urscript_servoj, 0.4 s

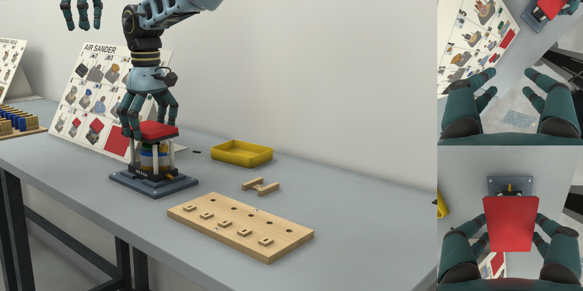R joints 69 26 -103 104 -115 74 83, 373 -48 1004, 1 0 -100, -100 -1 -1, 69, tips 18 -41 131, 19 44 131, -19 44 131, -19 -42 131. L joints 93 61 -90 129 -87 91 -74, 373 191 1214, 0 0 -100, -79 -61 0, 44, tips 19 30 131, 19 -30 131, -19 -31 131, -19 30 131. Torso joints 930. Base. Camera -198 -835 1258, 67 68 -29, 71 -70 -1
servoj([1.2040, 0.4582, -1.7957, 1.8120, -2.0099, 1.2915, 1.4453]) # right
rq_move(97) # right
set_thumb([0.018, -0.041, 0.131]) # right
set_index([0.019, 0.044, 0.131]) # right
set_middle([-0.019, 0.044, 0.131]) # right
set_ring([-0.019, -0.042, 0.131]) # right
servoj([1.6285, 1.0579, -1.5727, 2.2453, -1.5214, 1.5903, -1.2985]) # left
rq_move(154) # left
set_thumb([0.019, 0.030, 0.131]) # left
set_index([0.019, -0.030, 0.131]) # left
set_middle([-0.019, -0.031, 0.131]) # left
set_ring([-0.019, 0.030, 0.131]) # left
set_torso([0.930])
set_base([0.000, 0.000, 0.0000])

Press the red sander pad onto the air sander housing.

servoj([1.2053, 0.4630, -1.7953, 1.8149, -2.0089, 1.2916, 1.4432]) # right
rq_move(132) # right
set_thumb([0.018, -0.012, 0.124]) # right
set_index([0.019, -0.002, 0.118]) # right
set_middle([-0.019, -0.001, 0.119]) # right
set_ring([-0.019, 0.001, 0.119]) # right
rq_move(155) # left
set_base([0.000, 0.000, -0.0001])
